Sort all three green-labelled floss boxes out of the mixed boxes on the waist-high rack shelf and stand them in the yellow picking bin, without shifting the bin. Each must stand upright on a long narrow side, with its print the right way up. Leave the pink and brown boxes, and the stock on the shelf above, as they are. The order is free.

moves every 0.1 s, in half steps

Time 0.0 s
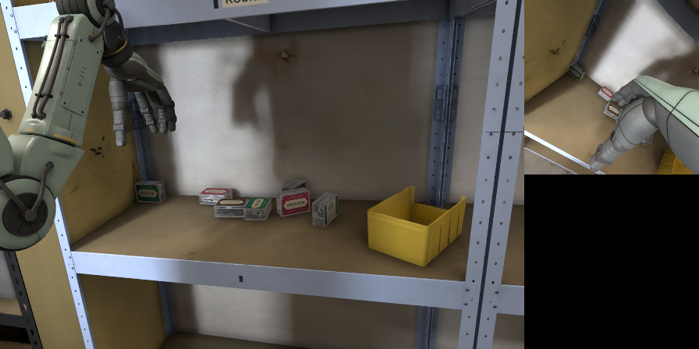C517 R438532440500600500524500597115t519487648i527625649m505626650r484626645e414544364

hold
Rm500498500
Ri497500500m500477498r500488501
Ri495500500m501448482r500451492
Ri493500499m502436455r502430465
Rm502454450r503441438
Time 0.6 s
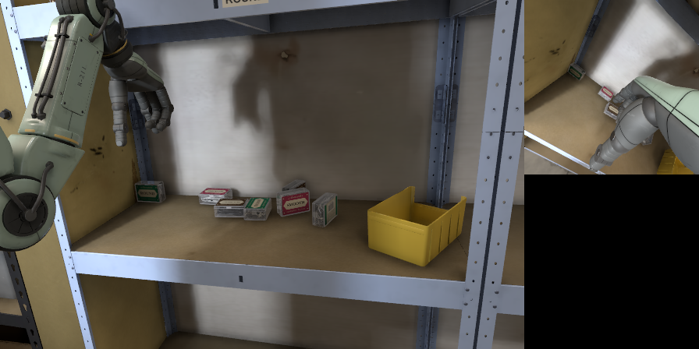C517 R438532440500600500524500597086t519487647i521622649m506562618r484562623e414544364

Rm502481465r503473445
hold
Rm500498492r500500491
Rm500500494
R500504500m500500496
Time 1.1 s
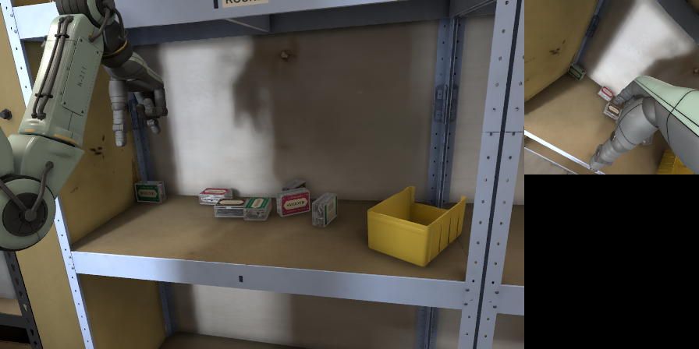C517 R438532440500600500524500597080t520487647i520621650m508552591r486548580e414544364

R500516500e500516500
R500532500e500534502
R500546500e498544498
R500552500e496544489
R500546500e497542493
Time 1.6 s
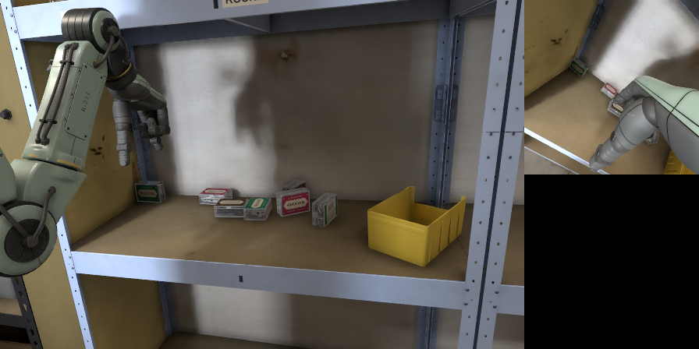C517 R438544440500600500524500597081t520487647i520621650m508553590r487548580e414553362

R500538500e500540500
R500538500e500540502
R500540500e500540500
R500538500e500540502
R500536500e502540502
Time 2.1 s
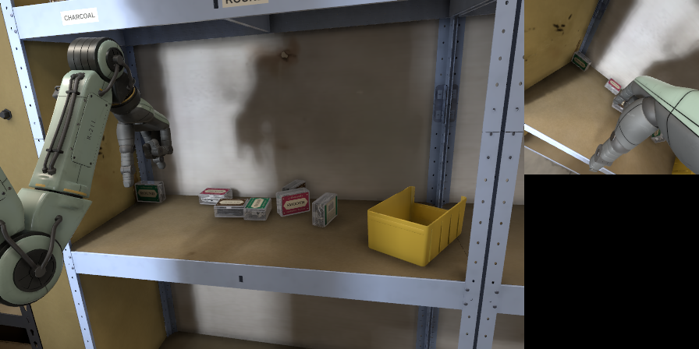C517 R438554440500600500524500597080t520487647i520621650m508553590r487548580e414564362

R500528500e505538509
R500516500e506526511
hold
hold
hold
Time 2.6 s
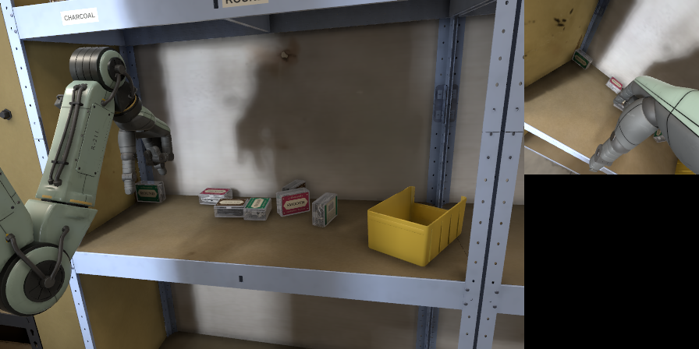C517 R439557440500600500524500597080t520487647i520621650m508553590r487548580e415569364

hold
R493504517502500502500t500501500i499500500
R488508536503502505500t500504501i500497500
R481512554503502507500t500507501i500494500
R476516567505502507500t500509501i500491500
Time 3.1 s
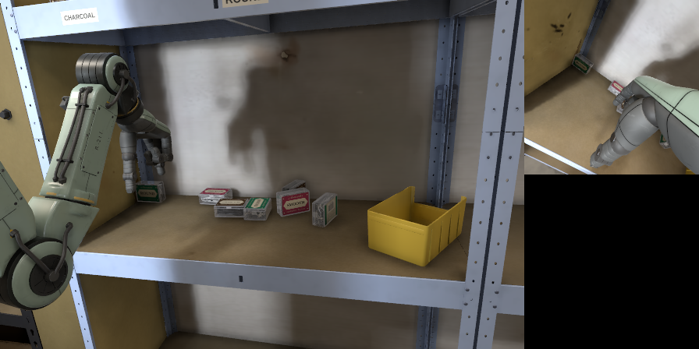C517 R436559447497600501525499597074t520491648i520617650m508553590r487548580e414569367

R472518578507502509500t500510500i500490500
R471520586508502512500t500510500i500490500
R471520588509502510500t500511500i500490500
R470520590510502510500t500511500i500490500
R468520590510502512500t500511500i500489500
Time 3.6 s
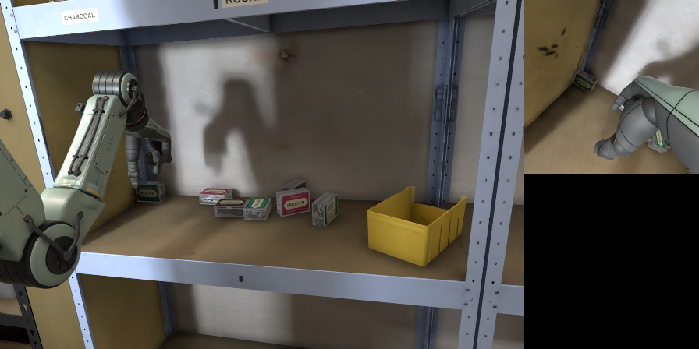C517 R428564471488599507527496596050t520508649i520600650m508553590r487548580e414566375

R469520588510504512500t500511500i500495500
R469520588510504510500t500509500i500496500
R468520590510502510500t500502500i500495500
R471522588509502510500t501512499i502482498m500500497r500501497
R471520588509502510500t500501500i500499500m500499500r500501500
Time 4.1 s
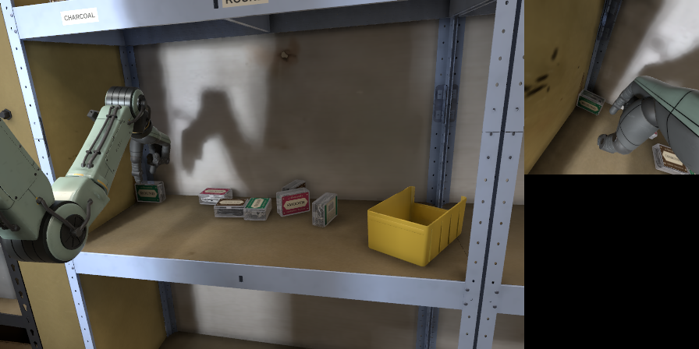C517 R418570498477596515530493595026t520523648i521584649m508552588r486549578e413562386

R472518582510502510500t499501500m500500501r500500501
R475516573510502510500
R479516561509502508500t500499500
R480514555507502505500
R484514548505502505500
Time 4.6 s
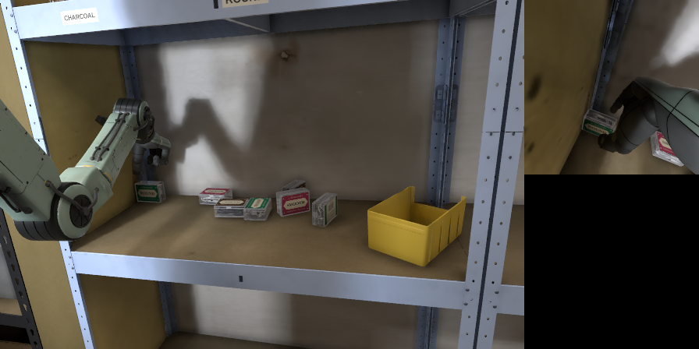C517 R412574516471593520531489594032t519521649i520592650m508552590r487548580e412557395

R487514540505502505500
R490512533505502505500
R492510525
R493508517504500503500
R496508511
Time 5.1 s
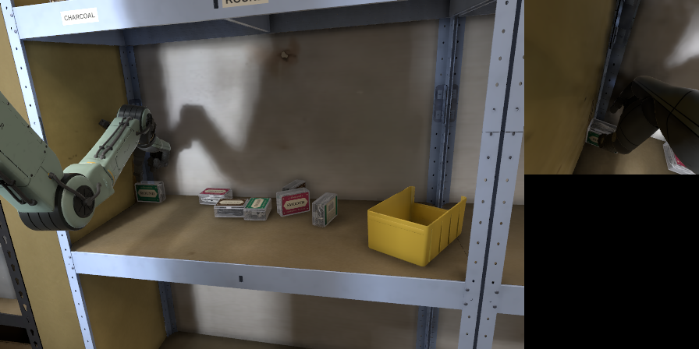C517 R408577524467592523532488594032t520521649i520592650m508552590r487548580e412555399

R499506506
hold
hold
R502534498t500502500i500498500
R504564499t500505500i500495500
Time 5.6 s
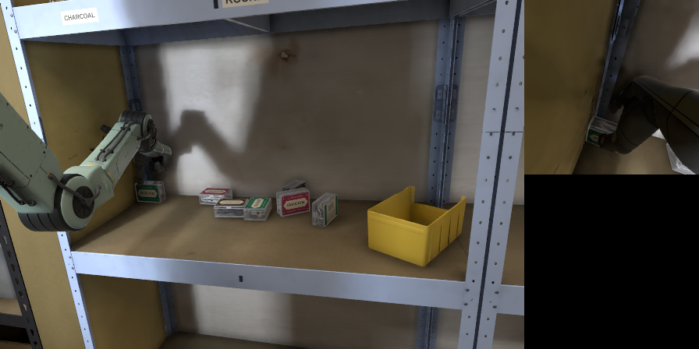C517 R409583525467592523532488594031t520522649i520591650m508552590r487548580e412555399

R502552498t500505500i500495500
R502522498t500504500i500494500
R500506498t500504500i500494500
Rt500504500i500494500
Rt500504500i501494500
